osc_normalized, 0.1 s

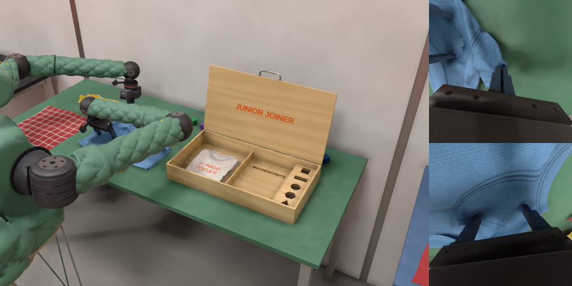R 701 196 17, 35 1 -94, -4 100 -1, 90. L 863 177 79, -17 -1 -98, 98 4 -17, 3. Base. Camera -528 -1178 1172, 70 44 -56, 53 -85 0

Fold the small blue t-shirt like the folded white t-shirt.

[0.000, 0.000, 0.000, 0.000, 0.000, 0.000, -0.64, 0.019, -0.001, -0.018, 0.000, 0.000, 0.000, 0.93, 0.000, 0.000, 0.000]
